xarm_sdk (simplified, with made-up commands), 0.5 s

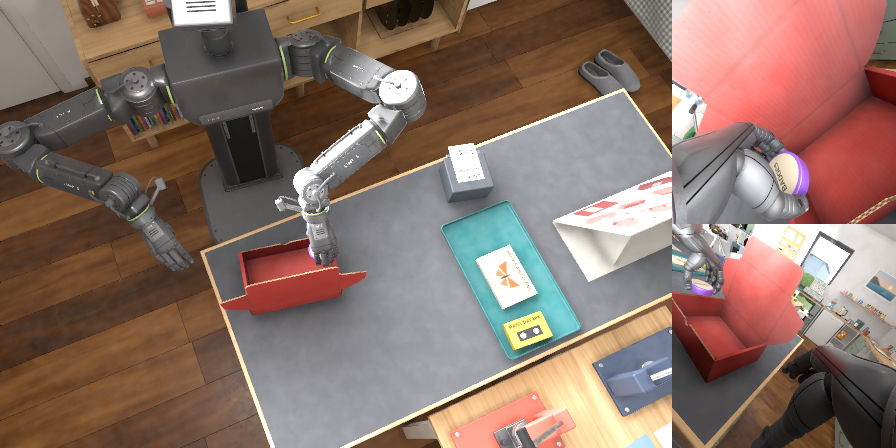R 445 -221 161, 9 21 -97, 95 28 15, 79, tips 12 -7 104, 18 84 106, 4 85 106, -10 86 102, -23 85 87. L 535 100 122, 0 1 -100, -100 3 0, 48, tips 13 -10 104, 18 -69 105, 3 -72 105, -11 -68 102, -23 -66 92. Base. Camera 961 -17 1440, -34 13 -93, 29 96 3
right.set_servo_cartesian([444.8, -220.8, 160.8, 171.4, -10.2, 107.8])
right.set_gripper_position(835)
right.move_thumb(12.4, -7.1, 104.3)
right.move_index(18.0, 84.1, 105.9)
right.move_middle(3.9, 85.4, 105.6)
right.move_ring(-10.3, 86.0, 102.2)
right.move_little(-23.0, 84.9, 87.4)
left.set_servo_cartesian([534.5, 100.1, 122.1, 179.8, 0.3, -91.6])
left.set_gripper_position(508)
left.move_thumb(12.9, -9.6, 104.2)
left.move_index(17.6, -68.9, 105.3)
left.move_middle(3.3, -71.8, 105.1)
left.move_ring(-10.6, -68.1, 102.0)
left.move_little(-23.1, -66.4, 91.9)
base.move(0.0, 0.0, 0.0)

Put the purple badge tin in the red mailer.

right.set_servo_cartesian([444.8, -221.7, 160.4, 171.4, -10.2, 107.9])
right.set_gripper_position(837)
right.move_index(18.0, 85.4, 105.9)
right.move_middle(3.2, 86.1, 106.0)
right.move_ring(-10.3, 86.2, 102.2)
right.move_little(-23.0, 85.1, 87.6)
left.set_servo_cartesian([545.5, -34.5, 116.6, 179.8, -0.1, -93.8])
left.set_gripper_position(353)
left.move_thumb(12.8, -31.6, 100.3)
left.move_index(16.8, -56.8, 104.1)
left.move_middle(4.0, -64.6, 104.1)
left.move_ring(-10.6, -64.8, 101.3)
left.move_little(-23.2, -66.3, 91.9)
